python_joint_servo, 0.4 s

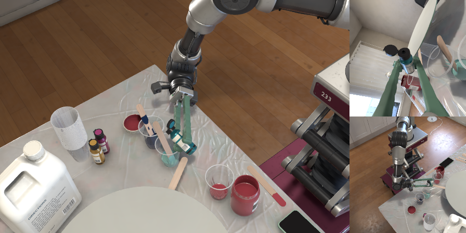R joints 41 69 -7 91 83 95 76, 561 -177 141, 58 81 -7, 40 -36 -84, 30. Torso joints 186. Camera 878 322 1003, -32 -53 -79, -81 58 -6
arm.servo_j([0.719, 1.209, -0.118, 1.592, 1.454, 1.666, 1.319])
arm.gripper.move(0.030)
torso.move(0.186)

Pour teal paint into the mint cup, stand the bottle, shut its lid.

arm.servo_j([0.716, 1.214, -0.121, 1.592, 1.455, 1.669, 1.600])
arm.gripper.move(0.026)
